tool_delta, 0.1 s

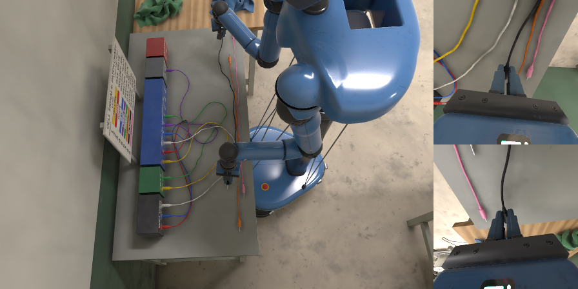R -63 1439 1219, -2 98 21, -100 0 -9, 11. L -39 1441 424, -3 98 -21, 99 1 -12, 12. Base. Camera 2343, -6 92 38, 100 6 0

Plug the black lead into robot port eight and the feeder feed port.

R521530474497500485489 L529473476503501511488 B500500500
